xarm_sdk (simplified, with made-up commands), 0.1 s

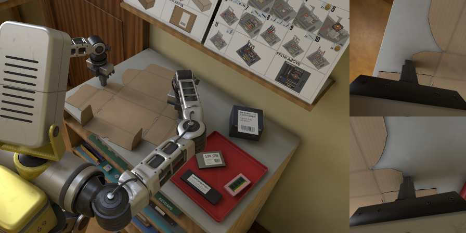R 600 -130 13, 7 0 -100, 11 -99 1, 0. L 584 256 13, 8 0 -100, -3 -100 0, 0. Base. Camera -213 -483 929, 63 29 -72, 49 -87 7
right.set_servo_cartesian([600.1, -129.8, 12.7, 179.6, -4.3, 6.5])
right.set_gripper_position(0)
left.set_servo_cartesian([583.6, 255.5, 12.8, -179.9, -4.7, -1.8])
left.set_gripper_position(0)
base.move(0.0, 0.0, 0.0)

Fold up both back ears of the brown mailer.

right.set_servo_cartesian([598.0, -127.6, 12.9, 180.7, -13.6, 5.8])
left.set_servo_cartesian([582.7, 253.5, 13.9, -181.1, -13.4, -0.8])
